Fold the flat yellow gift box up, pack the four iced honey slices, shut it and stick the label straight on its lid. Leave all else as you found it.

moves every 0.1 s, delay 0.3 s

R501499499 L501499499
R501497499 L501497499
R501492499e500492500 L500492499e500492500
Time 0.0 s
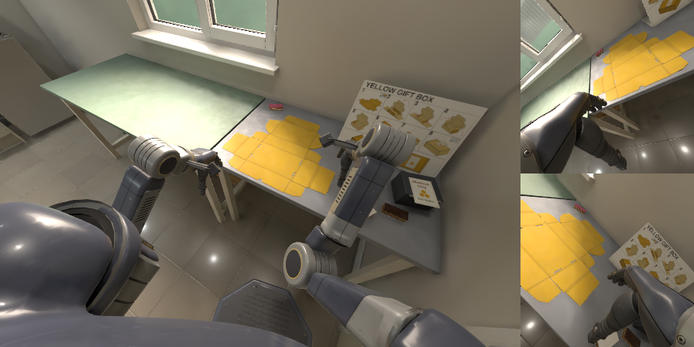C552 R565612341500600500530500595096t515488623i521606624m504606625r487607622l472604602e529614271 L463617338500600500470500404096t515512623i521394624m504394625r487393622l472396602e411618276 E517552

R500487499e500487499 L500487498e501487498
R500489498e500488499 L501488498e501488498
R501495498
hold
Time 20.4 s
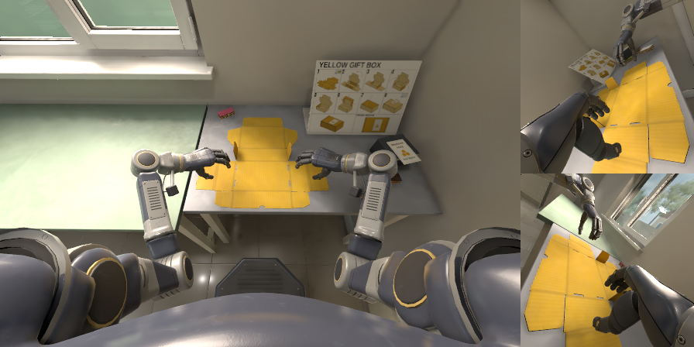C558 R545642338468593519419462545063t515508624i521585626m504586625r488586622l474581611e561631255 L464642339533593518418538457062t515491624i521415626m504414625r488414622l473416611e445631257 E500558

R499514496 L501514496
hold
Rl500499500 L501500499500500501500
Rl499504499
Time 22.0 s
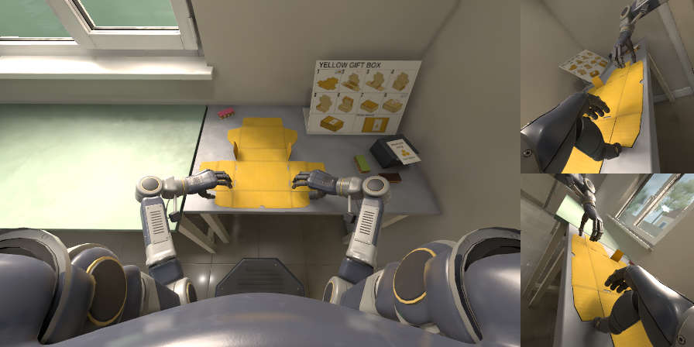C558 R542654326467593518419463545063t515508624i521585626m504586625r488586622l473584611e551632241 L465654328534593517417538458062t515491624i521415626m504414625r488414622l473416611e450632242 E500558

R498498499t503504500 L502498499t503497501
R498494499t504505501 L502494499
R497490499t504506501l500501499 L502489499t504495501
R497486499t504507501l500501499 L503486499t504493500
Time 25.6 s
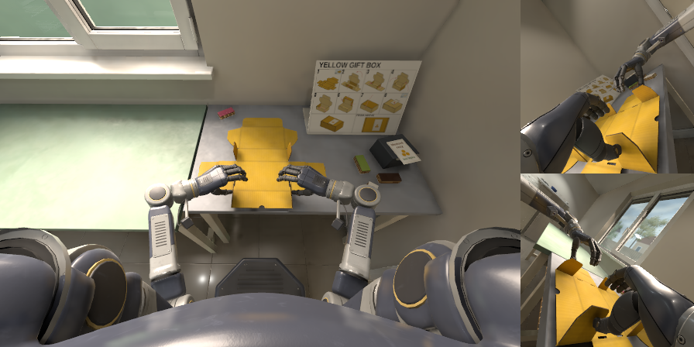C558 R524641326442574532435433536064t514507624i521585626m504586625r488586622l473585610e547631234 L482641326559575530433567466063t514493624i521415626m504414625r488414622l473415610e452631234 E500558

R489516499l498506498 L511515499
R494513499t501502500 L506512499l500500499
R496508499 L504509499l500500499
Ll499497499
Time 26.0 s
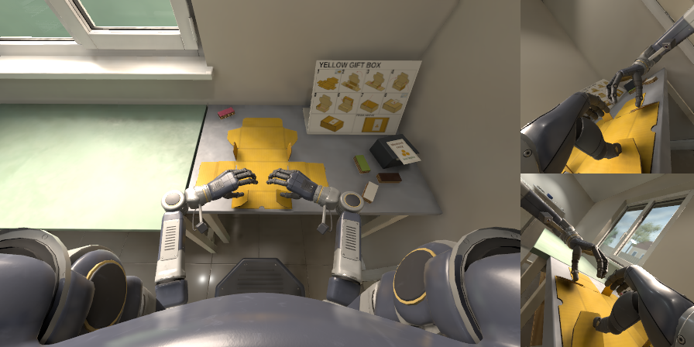C558 R516646326438571534438429534062t515508625i521585626m504586625r488586622l474583611e544630230 L491646326563571531436570468062t515491625i521415626m504414625r488414622l473414610e452630230 E500558

R501498499500500499500t501499500 L499498500
R506489500498500496500l501500500 L495488500498500504500t501501499
R511480501496500492500l499504499 L490480501496500508500t501502499
R516480501494500488500t500498500l500500499 L484481502495500512500l500501500
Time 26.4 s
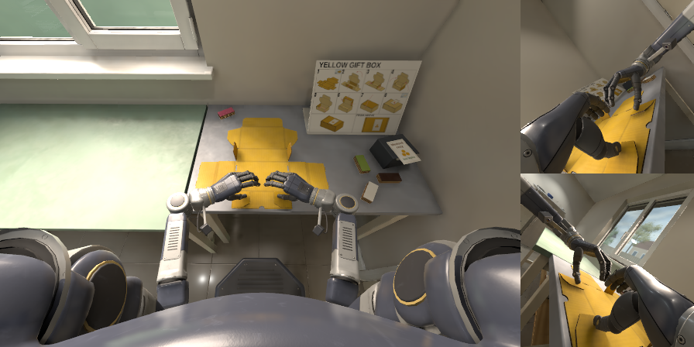C558 R515649326438571534438429534060t515510624i521585626m504586625r488586622l473584611e544630229 L492649326563571531436570468060t515490625i521415626m504414625r488414622l474416611e452630229 E500558

R521486502493500486500l500501499 L478486502493500514500t500502500l500501500
R527495502492500486500t499499500 L472494502492500514500l499496499
R532501502493500488500l499506498 L468501503493500512500t499500501
R537495504496499493500 L464495505497501507500l499494498
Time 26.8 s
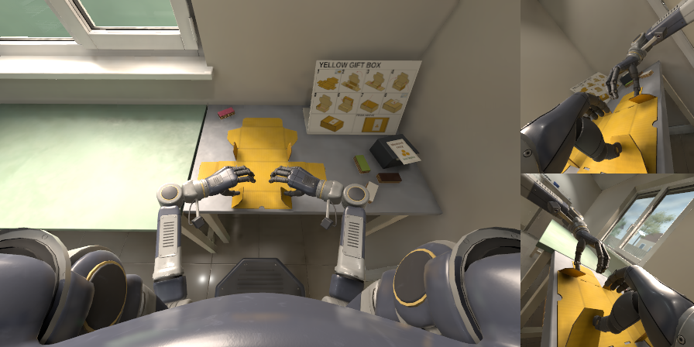C558 R521642326449581528429441539062t516509625i521585626m504586625r488586622l474583611e546631232 L486642327552581527427558464062t516491624i521415626m504414625r488414622l474418611e451631232 E500558

R538488505499498499500 L463487505l500500499
R524490504 L476489503500501499500
R508496501 L492496501500501499500l500501500
Rl500499500 Ll499494498
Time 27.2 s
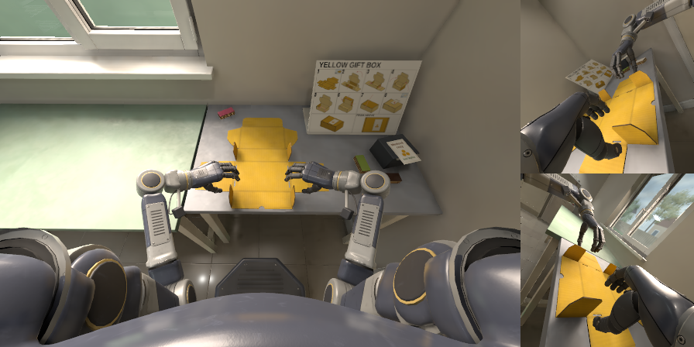C558 R536641327460589521421455543062t515508625i521585626m504586625r488586622l474584611e551632241 L471641328540590520420545460062t515492625i521415626m504414625r488414622l473415610e450632241 E500558

Rl499503499
R501500499501500500500t500504500i500497500m500496500r500496500l499503498 L499500499t500498500i500503500m500504500r500504500l498494498
R507500502501500501500t500512500i500489500m500488500r500488500l498497498 L492500502501500499500t500490500i500511500m500512500r500512500l499504498
R515500505502501503500i500489500m500488500r500488500 L484500505502500497500i500511500m500512500r500512500
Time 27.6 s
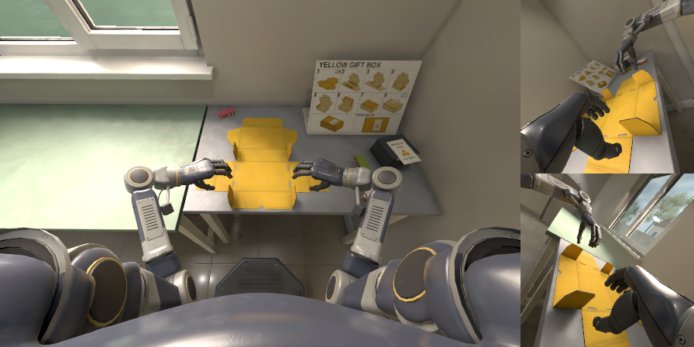C558 R540639328460589521421454542062t515508625i521585626m504586625r488586622l474582611e554632245 L467639329541589520420545461062t515492625i521415626m504414625r488414622l474418611e449632246 E500558

R523500508503501504500t500511500i500488500m500488500r500488500l499496498 L477500508502499495500t500490500i500512500m500512500r500512500l499505498
R528501509503500505500t500510500i500487500m500488500r500488500l500492499 L472500510503499494500t500489500i500513500m500512500r500512500l499509499
R530500509503500506500t500510500i500493500m500495500r500495500l500488500 L470501510504500494500t500489500i500507500m500505500r500505500l500512500
R530500509503501506500t500504500i500494500m500495500r500495500 L470501510503500495500t500495499i500506499m500505499r500505500l500506500
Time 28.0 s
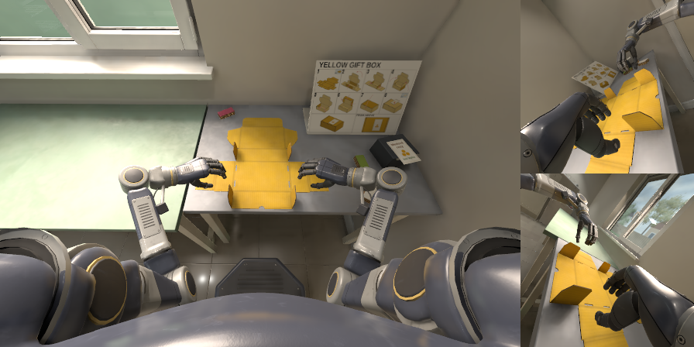C558 R545639330457587523423451541041t515519625i521575626m504574625r488575622l473578609e555632246 L462639331544587521421548462042t515483625i521425626m504426625r488426622l473421609e448632248 E500558

R529502510504501506500t500501500m500499500 L471502510503499495500t500495500m500503500l500505500
R528504510504500506500t500504499i500495499m500497499l500498500 L472504511503500494500t500496498i500504499
R525507511503500506500t500503500i500499500m500499500 L475507511503500494500t500498500i500501500
R521510512503500506500t500502500m500499500 L479510512504501494500t500496499i500502500m500501499
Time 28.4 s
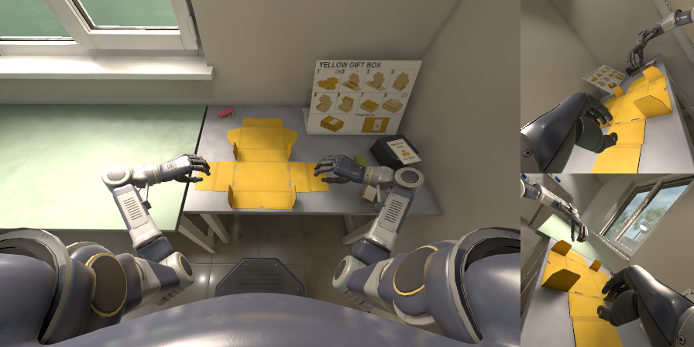C558 R558639334450582528428442539022t515528625i521565626m504565626r488566622l472567609e561631252 L449639336551582526426557464022t515473625i521436625m504435625r488435622l472431609e444631256 E500558

R516513511504499506500 L483513512503501494500t500491498i500504499m500502499
R513515511504499505500i500501500 L486515511503501494500t499500500i500499500m500499500
R511516510503499505500 L489516511503501494500t500503501m500499501
R509516509502498505500 L491516510503501495500i500497501
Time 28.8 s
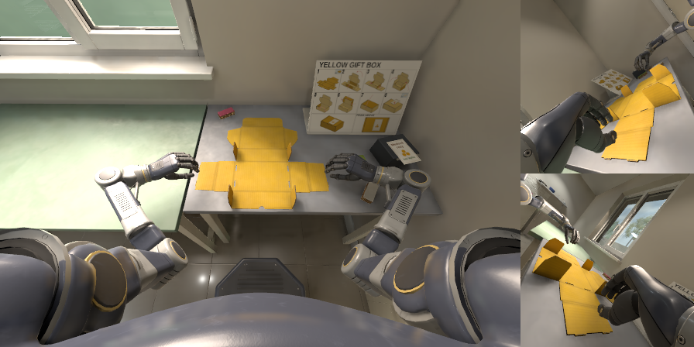C558 R568643339442575532434434536018t515531625i521563626m504564625r488564622l472566609e567629259 L439643342559575529432566467015t515468624i521438625m504437625r488436622l472434609e439629264 E500558

R504517506 L496517505
R498517501501500500500 L502517501
R496513498 L504513499500500500500
R496508499500500500500 L504508498
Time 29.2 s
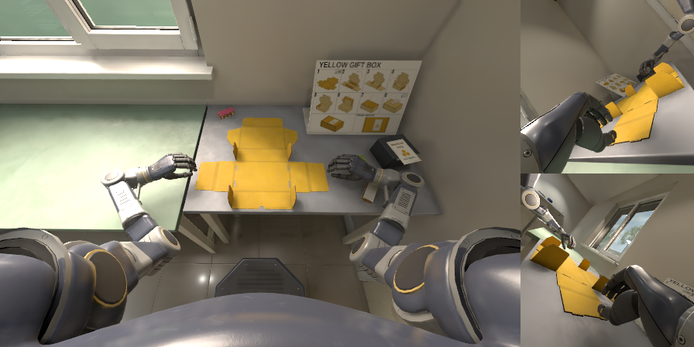C558 R572650344435568533439427531018t515531625i521563626m504564625r488564622l472566609e573626265 L435650347566568531438573471017t515469624i521437625m504437626r488436622l472434609e434626271 E500558

R496504500 L504504499
R495502500 L505502499
R493500499 L507500499
R492499498t500499500 L508499499
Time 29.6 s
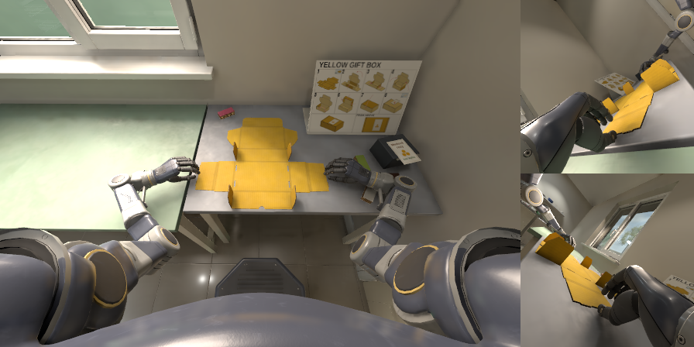C558 R571655344435568534439427531018t515531625i521563626m504564625r488564622l472566609e574626266 L437655347566568531438573471017t515469624i521437625m504437626r488436622l472434609e433626272 E500558

R493499499 L506500499t500501500
L505501500
R495499500t503503500 L505499500t502498500
R495497500t504504500 L505496500t503497500
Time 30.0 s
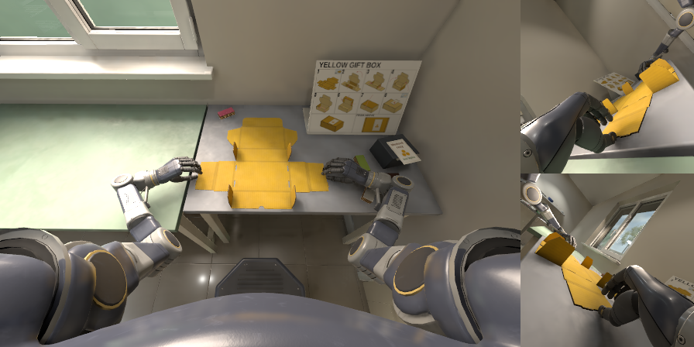C558 R568655344436568534439427531020t513528625i521563626m504564625r488564622l472566609e572627265 L439655347566569531438573471020t513472625i521437625m504437626r488436622l472434609e435627271 E500558

R495494499499500498500t505505499 L505494500499501502500t504495500
R494492499498500496500t506508499 L506492499498501504500t505493499
R493490499496500493500 L507490499496500507500t506491499
R492489500494500491500t507511498 L508490499495500509500t507489498
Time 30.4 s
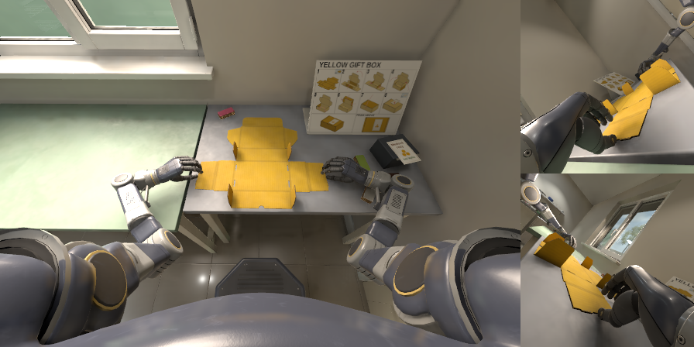C558 R568654344436569534438428531024t512525625i521563626m504564625r488564622l472566609e572627265 L439654347565569531437572471023t512475625i521437625m504437626r488436622l472434609e435627270 E500558

R490489500494500489500t507512498 L509489500494500511500t507488498
R488488500493499488500t507513497 L511488500493500513500t508487497
R486488500492499486500t508514497 L514488500492501514500t508486497
R484488501492500485500t508514497 L516488500492501515500t509486497
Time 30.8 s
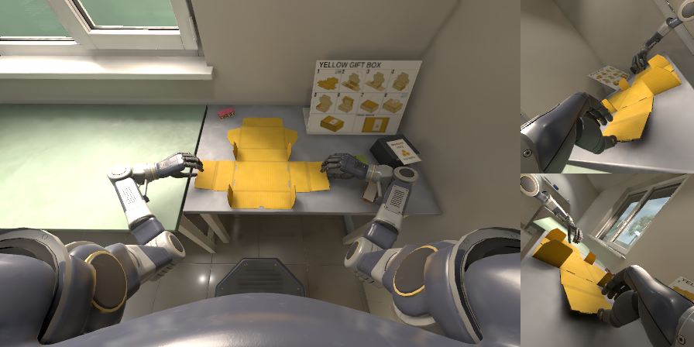C558 R566650345446579529430439536024t512524625i521563626m504564625r488564622l472566609e570628263 L441650347555579527428561467024t512476625i521437625m504437626r488436622l472434609e437628268 E500558

R482489501492500485500t508514497e502499502 L518489500492500515500t509486497
R485491500493500487500t509514497 L515491500493500513500t509486497
R505497498498500498500t509514497 L495497499498500501500t510486497
R525504497504499511500t508511497 L474505498504501489500
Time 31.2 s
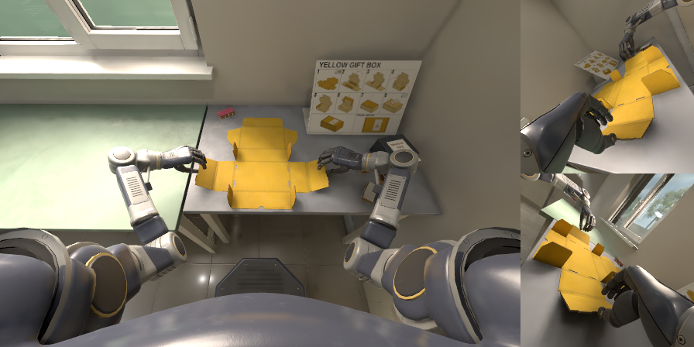C558 R562645345466592519418461542022t513527625i521563626m504564625r488564622l472566609e569628263 L445645347534592517416539461021t512473625i521437625m504437626r488436622l472434609e438628268 E500558

R530510498506498514500t501500500 L470510498506501487500t501500500
R524514498505497510500t495492502 L476514498505503490500t495508502
R520517498504497508500t494491503 L480517498504504491500t494510502
R518516498503497507500t496493502 L482516498503503492500
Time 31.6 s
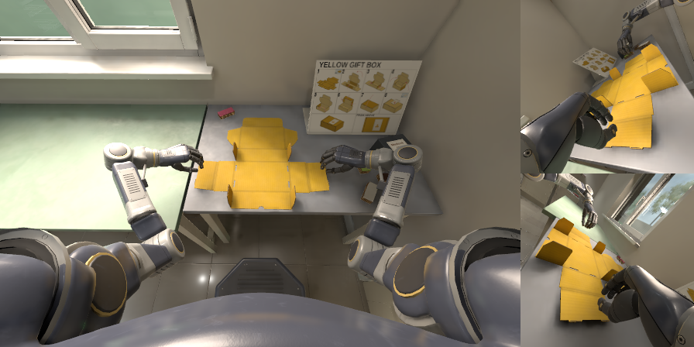C558 R567645345464591519418460541008t521541622i521564626m504563625r488564622l472566609e571627264 L440645347537592517417540462007t522459622i521437625m504437626r488436622l472434609e437627270 E500558

R510509498502498505500 L489509499t498503501
L497502499501500499500
hold
R500499499
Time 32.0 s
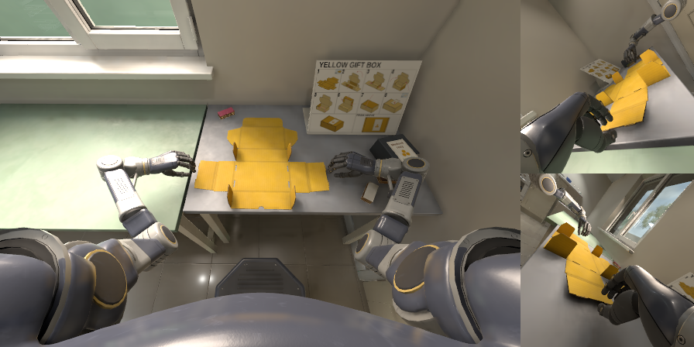C558 R575651344452585522422448535017t516531625i521564626m504563625r488564622l472566609e576625267 L432652347549585520421553468017t516469624i521437625m504437626r488436622l472434609e432625273 E500558

R500500499500501501500 L500499499500500499500
R498498499503502506500 L502498499502499494500
R496497498506503512500 L504497499505498488500
R494497497507503515500 L505497498507497485500
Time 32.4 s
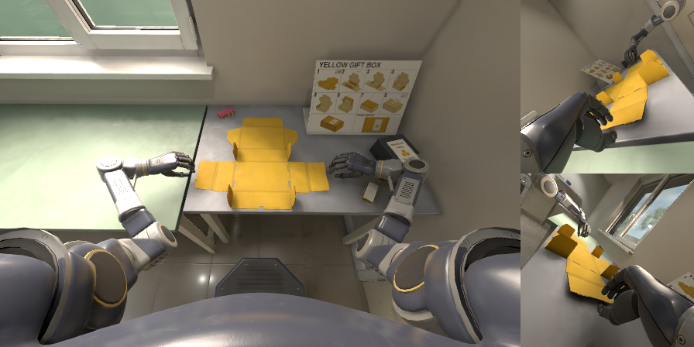C558 R575652344452585522423447534018t516530625i521564626m504563625r488564622l472566609e577625267 L432652347549585520421553469018t516469625i521437625m504437626r488436622l472434609e431625274 E500558

R494497497506503514500 L505497498507497485500
R493498498502502505500 L505500499
R491500499499501497500 L506504499500499499500
R493503500 L505507499
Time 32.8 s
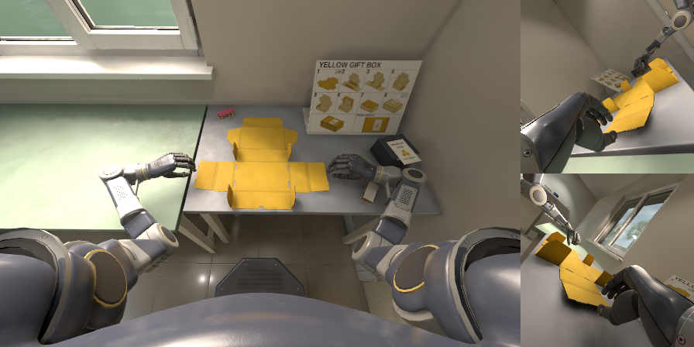C558 R573650344439572531435431532018t516530625i521564626m504563625r488564622l472566609e575626266 L434650347563573528434569471018t516469625i521437625m504437626r488436622l472434609e432625273 E500558

R496506500499500499500 L503507499
R496505499 L503505499
R495503499 L505502499
R494501499 L507500499
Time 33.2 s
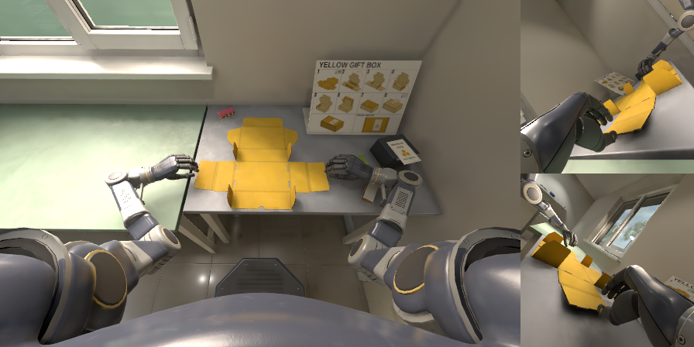C558 R570651344439573532435431533018t516530625i521564626m504563625r488564622l472566609e572627264 L436652347565570530437572471018t516469625i521437625m504437626r488436622l472434609e434626272 E500558

R493500499 L507500499
R494500499 L506500499
R495500499t501503499 L505500499
R495498500499500498500t502505499 L505498500499501502500
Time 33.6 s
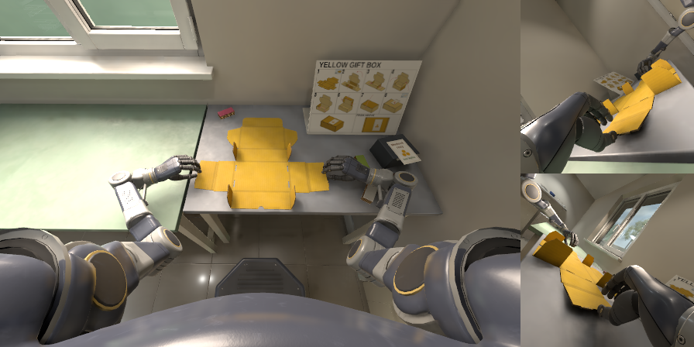C558 R568652344440573532435432534020t515529625i521564626m504563625r488564622l472566609e571627264 L438653347565570530437571471018t515470625i521437625m504437626r488436622l472434609e435626271 E500558

R495496500498500496500t503507499 L505496500498501504500t503495499
R494495499498499496500t504509499 L506494499497500505500t504494499
R493495499497499495500t505510498 L506494499497500506500t504493499
R492494500496500493500t506511498 L507493500496501507500t505492498
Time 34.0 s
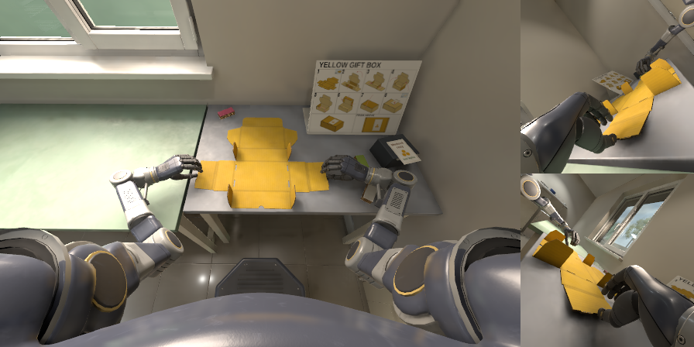C558 R567652344442575531433434535024t512525625i521564626m504563625r488564622l472566609e570628263 L440652347563572529434569470022t512474625i521437625m504437626r488436622l472434609e436627270 E500558

R492493500496500492500 L508493500495501508500t506492498
R490492500495499492500t507511498 L509492500495500510500t506491498
R489492500494499491500t508511498 L511491500495500511500t507491498e501502496
R488492500494500489500t508512497 L513490500494501512500
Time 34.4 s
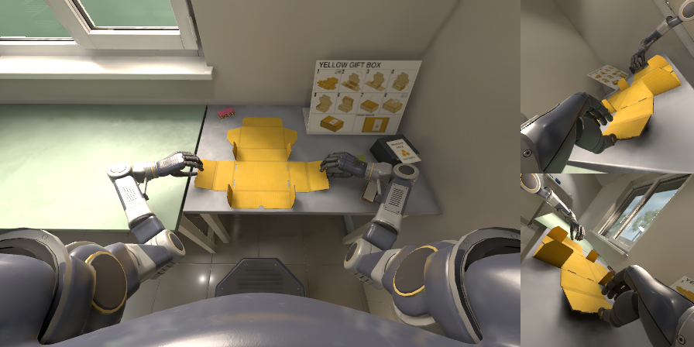C558 R565649345450582527427443538022t512526625i521564626m504563625r488564622l472566609e569628262 L441650348555580525427560467021t512473625i521437625m504437626r488436622l472434609e437627269 E500558

R486492500494500488500t509511497 L513491500493500513500t507491499
R485493500493500488500t509511497 L515492500493500514500t507492499
R488494500494500490500 L512493500494500512500t507493499
R506499498499499501500t509508498 L493498499499501500500
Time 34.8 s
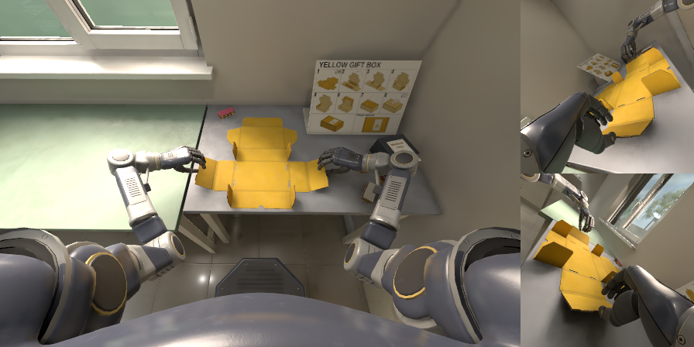C558 R563645345464591520419459542019t513530624i521564626m504563625r488564622l472566609e569628263 L444645348539590518418543462018t513470624i521437625m504437626r488436622l472434609e437628268 E500558

R526505497505499512500t505503500 L472504497504501489500t506495499
R531509497506499513500t496494502 L469509498506501487500t498503501
R524514497505498510500t494492502 L477514498505503490500t495506501
R521517498504497508500 L480517498503503491500
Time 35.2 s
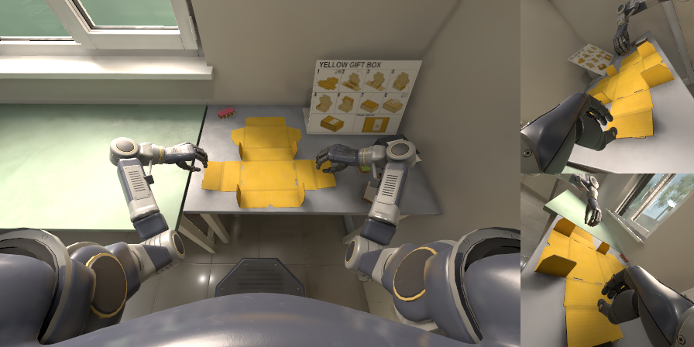C558 R564644345470594516417466543010t521539622i521564626m504563625r488564622l472566609e570628264 L443644348531594514414534461012t520464623i521437625m504437626r488436622l472434609e437627270 E500558

R518516499503496507500 L482516499503503492500
R511509499502498505500 L489510499502502496500
hold
hold
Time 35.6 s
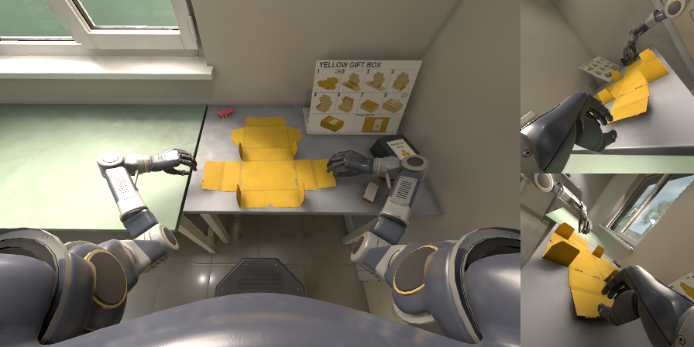C558 R574650344455587521422450537018t516531624i521564626m504563625r488564622l472566609e574626266 L433650348547586519420550467017t516469624i521437625m504437626r488436622l472434609e432625273 E500558

R500500498500500499500
hold
hold
hold
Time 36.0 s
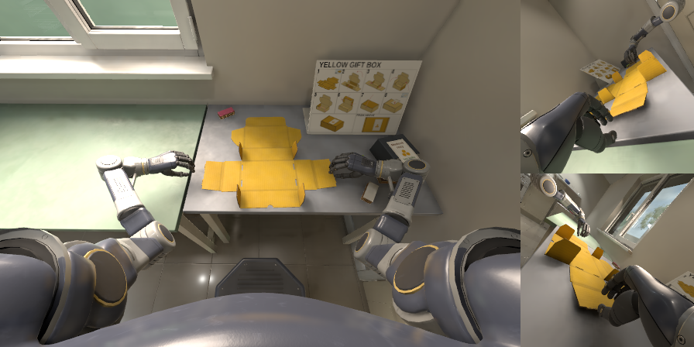C558 R575652344452585522423447535018t515531624i521564626m504563625r488564622l472566609e576625267 L431652347549585519421553469018t515469624i521437625m504437626r488436622l472434609e430624274 E500558

R504498503503500507500 L509498497504497493500
R508496506506500514500 L518496494507495486500
R510495508507501516500 L522496493507494484500
R509496507506501514500 L521497495507494486500
R502499504 L515499497504496493500
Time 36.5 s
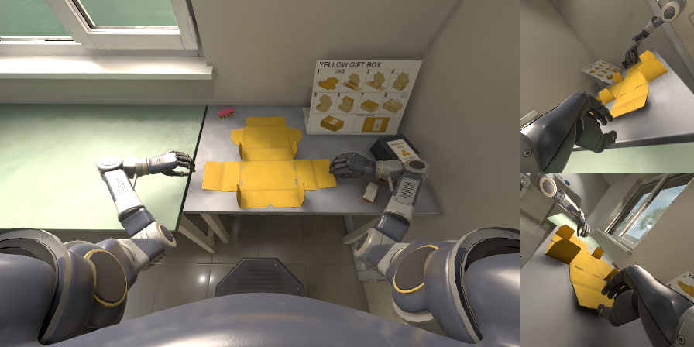C558 R576652345449583523425444534018t515531624i521564626m504563625r488564622l472566609e577624268 L433651347552583522424556468018t515469624i521437625m504437626r488436622l472434609e432625273 E500558

R495501501500500499500 L510502498500499500500
R494504499499500497500 L505505499499500502500
R496506499 L503507499
R496505499 L504505499
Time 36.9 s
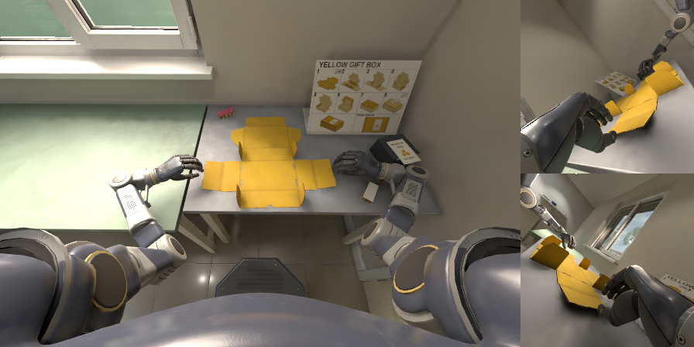C558 R578650348435569530437428530018t515531624i521564626m504563625r488564622l472566609e581621273 L442650346564570533438572469018t515469624i521437625m504437626r488436622l472434609e438629266 E500558

R495502499 L505503500
R493501499 L506501500
R492500499 L507500499
R494500498 L506500499
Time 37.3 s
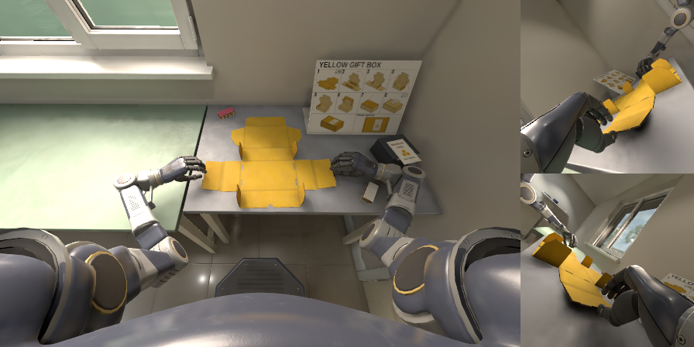C558 R577652348436571529435430530018t515531624i521564626m504563625r488564622l472566609e580622272 L444652346563571532437570468018t515469624i521437625m504437626r488436622l472434609e439629265 E500558

R495500499 L505500499
R495498500499500498500t503504500 L505498500499500501500
R494496500498500496500t504506500 L505496500498500503500t504496500
R493495499497499495500 L506495499497501505500t504494500
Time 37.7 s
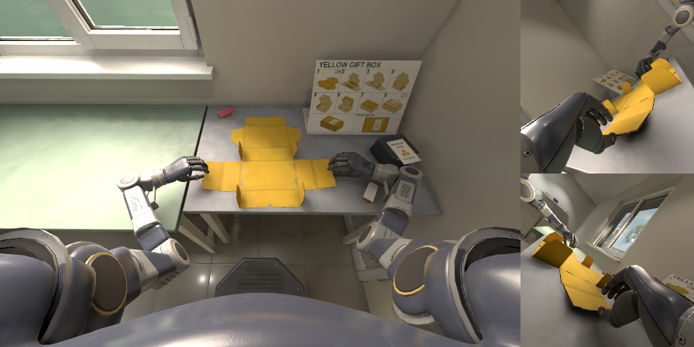C558 R574652348437571530435430530022t513527624i521564626m504563625r488564622l472566609e578623272 L446652346562571533437570468020t513472624i521437625m504437626r488436622l472434609e440629264 E500558

R493494499497499494500t505509499 L507494499496501506500t505493500
R492494499496500493500t506510499 L507494500495500507500
R491494499496500492500t507510498e498502495 L508494500495500508500t506492499
R490493500495499491500t507510498e499501496 L509492500495501510500t506492499
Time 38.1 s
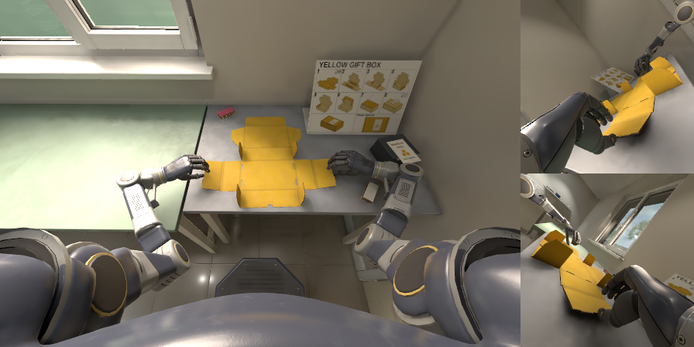C558 R573651348441576528431435532024t512525625i521564626m504563625r488564622l472566609e577624270 L447651346559575531433566466022t512474625i521437625m504437626r488436622l472434609e441630263 E500558

R489492500495499490500t508511498 L510491500494501511500t507491498
R487491500494500489500 L511491501493500511500t507491498
R486491499493500488500t508510498 L513491501493500512500
R484492499493499487500 L514492500493500513500t507492498
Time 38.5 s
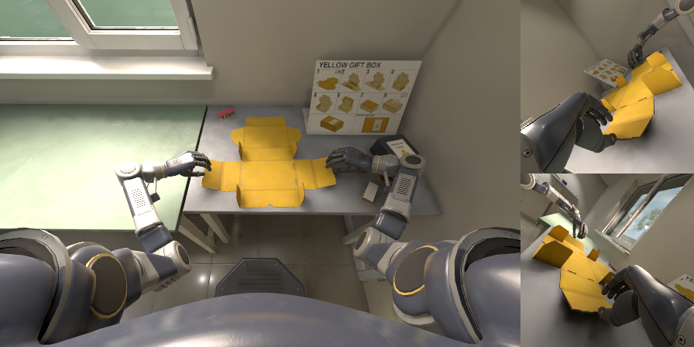C558 R572648349452585523423447536021t512528625i521564626m504563625r488564622l472566609e576624269 L449648346548584525425554462021t513473625i521437625m504437626r488436622l472434609e441630263 E500558

R488494499495499489500 L511493500494500511500
R507499499500500500500t508507498 L492498498499500500500t507493498
R527505498504500511500t507505498 L473504496505501489500
R530510498505499514500 L470510496506502487500t504497499
